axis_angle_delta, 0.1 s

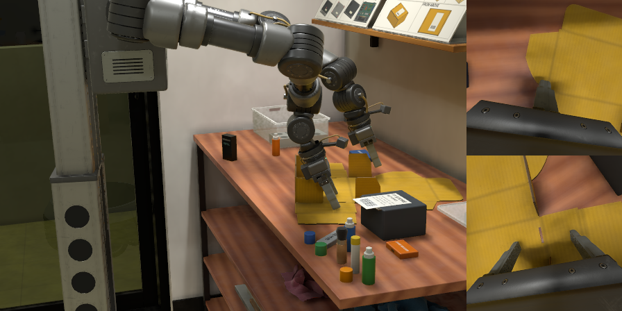R 548 -78 798, 41 -7 -91, -17 -99 0, 99. L 721 127 827, 38 -7 -92, -17 -99 0, 0. Base. Camera 149 -1831 1406, 8 96 -26, 100 -9 -3

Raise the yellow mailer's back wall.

right position: 0.1 0.1 -1.4; gripper: 10.0
left position: 0.0 0.0 -1.0; rotation: -0.25 -0.97 -0.04 0.4
base: 0.0 0.0 0.0
